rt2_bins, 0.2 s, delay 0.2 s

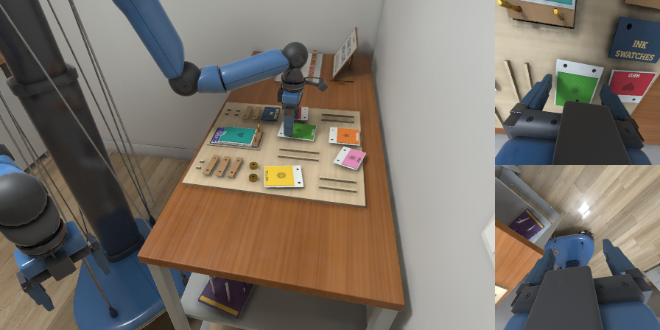R 474 -166 90, 0 0 -100, 0 -100 0, 94. L 336 563 48, 0 0 -100, -54 84 0, 94. Base. Camera 940 -117 626, -60 48 -64, 66 75 -5

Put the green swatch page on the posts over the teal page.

0 128 128 128 128 128 128 0 128 128 125 128 128 128 0 128 128 128
